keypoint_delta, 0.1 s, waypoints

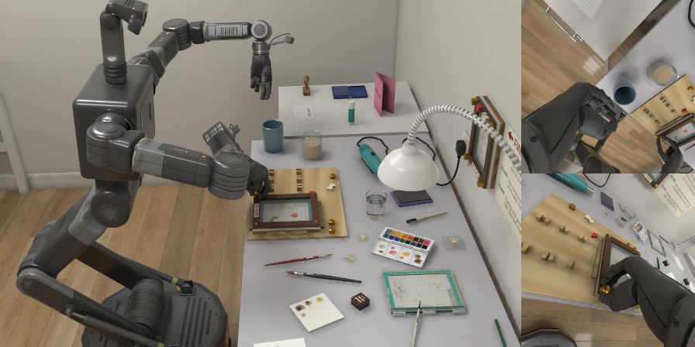R -69 1064 1603, 0 100 1, 96 1 -28, 12, tips 16 32 124, 24 58 125, 7 60 125, -10 43 56, -22 42 51. L -39 916 2010, -12 47 -88, -6 -88 -46, 23, tips 15 -27 124, 24 -66 125, 6 -66 125, -10 -40 66, -21 -39 59. Base. Camera 1117, -3 53 85, 100 5 0

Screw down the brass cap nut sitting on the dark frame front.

R500499500516501503482501493t499507498i499497499m499494497r500501500l500500500 L499499500501497497501505502t500500500m500500500r500500499l499500499 B500500500
